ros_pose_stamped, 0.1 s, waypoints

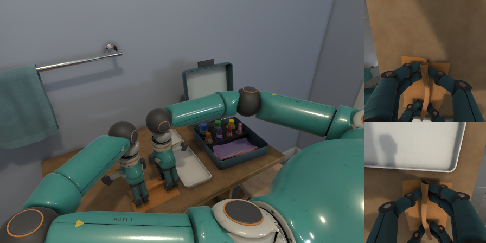R 455 187 15, -1 0 -100, -100 4 1, 12, tips 0 -15 143, 12 14 145, -12 14 145. L 458 291 15, -1 0 -100, 100 -4 -1, 11, tips 0 14 143, 12 -14 145, -12 -14 145. Camera -40 427 593, 71 -45 -54, -56 -83 -5
right_pose: {position: {x: 0.4550, y: 0.1874, z: 0.0152}, orientation: {x: 0.694, y: -0.720, z: -0.003, w: 0.005}}
right_gripper: {position: 0.0120}
right_thumb: {thumb_x: 0.0000, thumb_y: -0.0152, thumb_z: 0.1434}
right_index: {index_x: 0.0115, index_y: 0.0138, index_z: 0.1447}
right_middle: {middle_x: -0.0115, middle_y: 0.0140, middle_z: 0.1450}
left_pose: {position: {x: 0.4580, y: 0.2909, z: 0.0151}, orientation: {x: -0.721, y: -0.693, z: 0.004, w: 0.001}}
left_gripper: {position: 0.0107}
left_thumb: {thumb_x: 0.0000, thumb_y: 0.0140, thumb_z: 0.1430}
left_index: {index_x: 0.0115, index_y: -0.0138, index_z: 0.1448}
left_middle: {middle_x: -0.0115, middle_y: -0.0137, middle_z: 0.1448}

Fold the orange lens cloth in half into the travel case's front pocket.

right_pose: {position: {x: 0.4516, y: 0.1880, z: 0.0123}, orientation: {x: 0.691, y: -0.723, z: -0.002, w: 0.006}}
right_gripper: {position: 0.0049}
right_thumb: {thumb_x: 0.0000, thumb_y: -0.0111, thumb_z: 0.1425}
right_index: {index_x: 0.0115, index_y: 0.0118, index_z: 0.1447}
right_middle: {middle_x: -0.0115, middle_y: 0.0104, middle_z: 0.1450}
left_pose: {position: {x: 0.4548, y: 0.2915, z: 0.0130}, orientation: {x: -0.721, y: -0.693, z: 0.005, w: 0.001}}
left_gripper: {position: 0.0044}
left_thumb: {thumb_x: 0.0000, thumb_y: 0.0101, thumb_z: 0.1433}
left_index: {index_x: 0.0115, index_y: -0.0112, index_z: 0.1447}
left_middle: {middle_x: -0.0115, middle_y: -0.0110, middle_z: 0.1447}
